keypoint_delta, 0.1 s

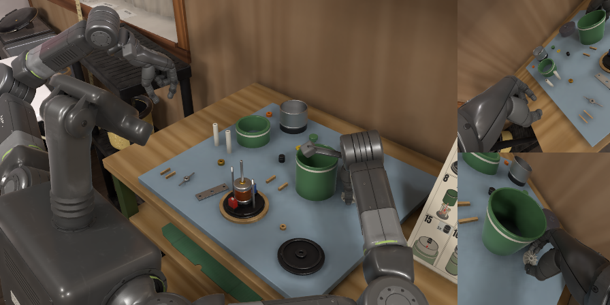R 233 712 802, 0 100 0, 30 0 95, 29, tips 15 24 124, 24 66 125, 6 70 125, -10 40 59, -21 40 53. L -196 551 1009, 0 100 0, -86 0 -50, 11, tips 15 -28 124, 15 -65 125, 6 -44 74, -10 -40 66, -22 -39 59. Base. Camera 745, -4 59 81, 100 6 0

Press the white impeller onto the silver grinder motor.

R500492500505500514496500486t502514497i499494498m500493498r500501499l500501499 L500500500504500502496500498t500501500i500500500m500500500r500500500l500500500 B500500500
